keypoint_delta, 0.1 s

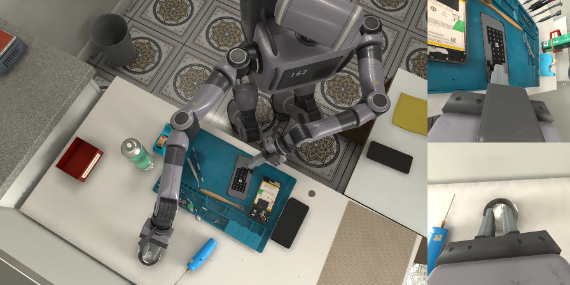R -211 1098 -49, -33 70 -63, -92 -8 39, 21. L 140 1118 257, -74 58 -34, -67 -56 48, 0. Camera 1891, 0 96 29, 100 0 0

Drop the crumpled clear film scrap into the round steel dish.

R500499500500500500500500500 L500501500500502500500502500
